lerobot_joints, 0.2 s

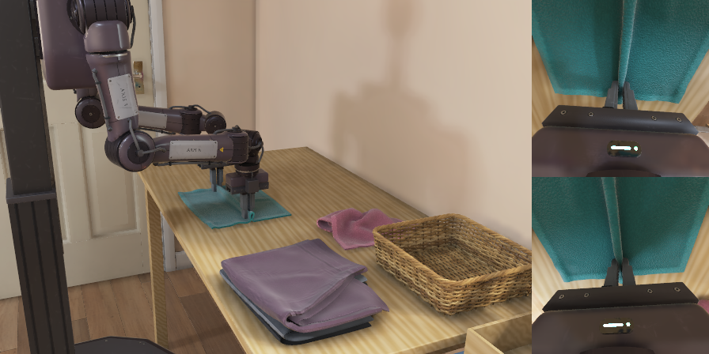R joints 3 2 -14 83 -30 -84 -48, 437 -113 17, 1 0 -100, 100 3 1, 6. L joints -2 1 -16 88 -1 -85 -71, 426 125 17, 0 0 -100, -100 -4 0, 8. Torso joints 853. Base. Camera -92 -1454 623, 38 87 -33, 92 -40 1
{"right_j1.pos": 2.8, "right_j2.pos": 2.2, "right_j3.pos": -14.0, "right_j4.pos": 83.4, "right_j5.pos": -29.6, "right_j6.pos": -84.2, "right_j7.pos": -48.3, "right_grip.pos": 6, "left_j1.pos": -1.8, "left_j2.pos": 0.8, "left_j3.pos": -15.8, "left_j4.pos": 87.7, "left_j5.pos": -1.4, "left_j6.pos": -85.3, "left_j7.pos": -70.6, "left_grip.pos": 7, "t1.pos": 853.2, "forward.pos": 0.0, "left.pos": 0.0, "turn_left.pos": 0.0}

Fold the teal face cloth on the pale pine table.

{"right_j1.pos": 1.2, "right_j2.pos": 3.0, "right_j3.pos": -14.4, "right_j4.pos": 87.5, "right_j5.pos": -29.9, "right_j6.pos": -84.6, "right_j7.pos": -47.7, "right_grip.pos": 4, "left_j1.pos": -3.4, "left_j2.pos": 1.9, "left_j3.pos": -16.6, "left_j4.pos": 91.7, "left_j5.pos": -1.2, "left_j6.pos": -85.5, "left_j7.pos": -69.9, "left_grip.pos": 4, "t1.pos": 853.0, "forward.pos": 0.0, "left.pos": 0.0, "turn_left.pos": 0.0}
